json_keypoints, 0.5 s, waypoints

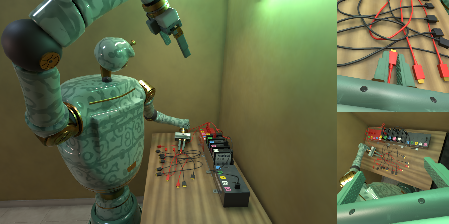R 366 21 690, 11 62 -78, 80 -52 -29, 110. L 171 483 16, 24 -81 -54, -96 -28 0, 15. Base. Camera 645 -542 700, -46 82 -34, 88 48 -2
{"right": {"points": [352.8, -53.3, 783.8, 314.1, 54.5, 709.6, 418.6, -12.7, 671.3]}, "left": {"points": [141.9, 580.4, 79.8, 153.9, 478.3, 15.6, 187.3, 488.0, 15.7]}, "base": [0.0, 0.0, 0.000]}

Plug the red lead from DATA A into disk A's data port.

{"right": {"points": [353.1, -53.0, 783.7, 314.4, 54.8, 709.6, 418.9, -12.4, 671.3]}, "left": {"points": [161.4, 580.3, 165.2, 177.8, 490.4, 86.8, 195.7, 488.2, 95.6]}}
